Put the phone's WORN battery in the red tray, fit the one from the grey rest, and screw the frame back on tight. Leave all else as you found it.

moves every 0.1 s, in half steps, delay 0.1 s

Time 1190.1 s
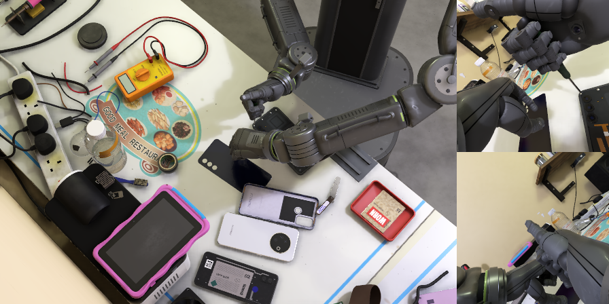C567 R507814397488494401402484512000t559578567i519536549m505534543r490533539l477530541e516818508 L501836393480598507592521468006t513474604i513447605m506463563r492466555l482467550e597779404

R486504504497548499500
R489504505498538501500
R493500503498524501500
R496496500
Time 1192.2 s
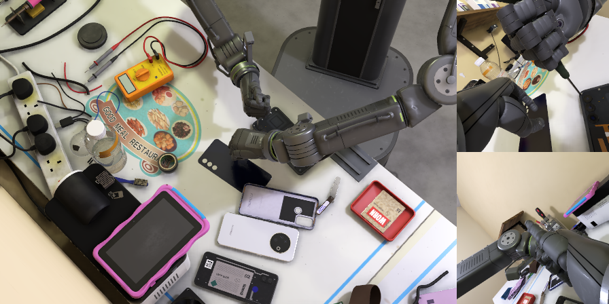C567 R521811407594490467466482408000t559578567i519536549m505534543r490533539l477530541e456784496 L501836393480598507592521468006t513474604i513447605m506463563r492466555l482467550e598779404

R486510549505372507500
R489510535505406507500
hold
R499504509502480504500
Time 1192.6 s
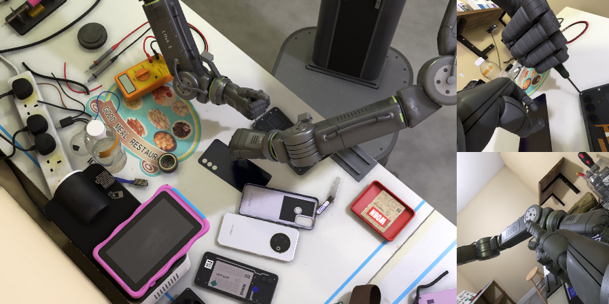C567 R519813416595492530529483406000t559578567i519536549m505534543r490533539l477530541e455777480 L501836393480598507592521468006t513474604i513447605m506463563r492466555l482467550e598779404

R500502504
R502504504
R503504501
hold
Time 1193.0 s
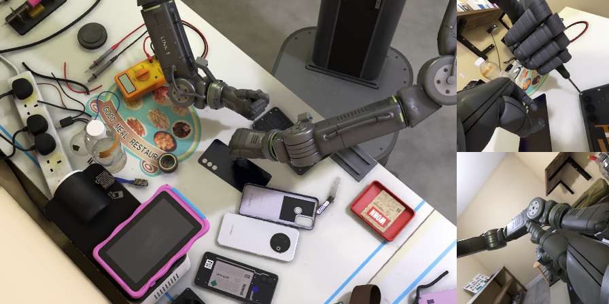C567 R519813417593493535533484407000t559578567i519536549m505534543r490533539l477530541e456777479 L501836393480598507592521468006t513474604i513447605m506463563r492466555l482467550e598779404

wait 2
R500504500
R500506500
R503506497500508500500
R504506494502518499500
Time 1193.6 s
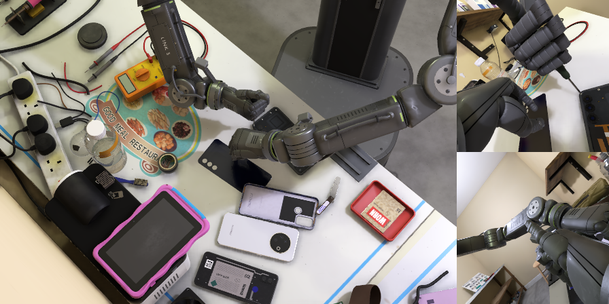C567 R519814417594494535533484407000t559578567i519536549m505534544r490533539l477530541e456777479 L501836393480598507592521468006t513474604i513447605m506463563r492466555l482467550e598779404

R505506491502530499500
R504506490501538497500
R505506487501544497500
R505506485501548497500
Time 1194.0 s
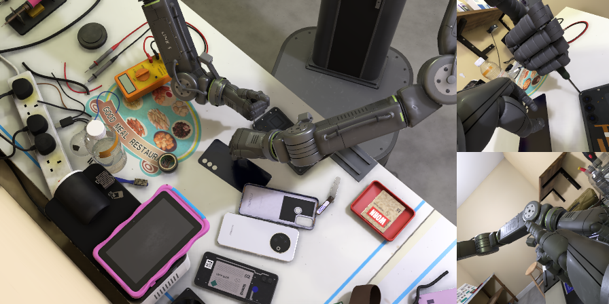C567 R520814414598494518517484403000t559578567i519536549m505534544r490533539l477530541e454778485 L501836393480598507592521468006t513474604i513447605m506463563r492466555l482467550e597779404

R505506485501548497500
R503504486501548497500
R502504484501548497500
R500504485501548497500e516534543
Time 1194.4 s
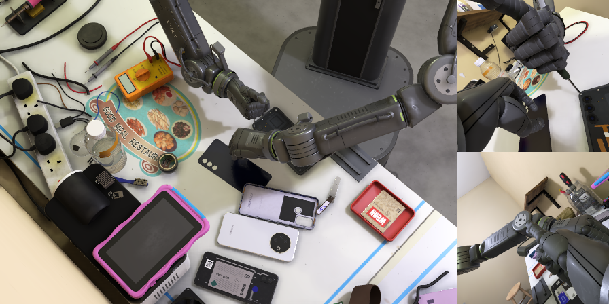C567 R521814411599494490489484402000t559578567i519536549m505534544r490533539l477530541e455782494 L501836393480598507592521468006t513474604i513447605m506463563r492466555l482467550e597779404

R498506486499548498500
R498506486499548498500
R496506486499550498500
R498502486498550496500
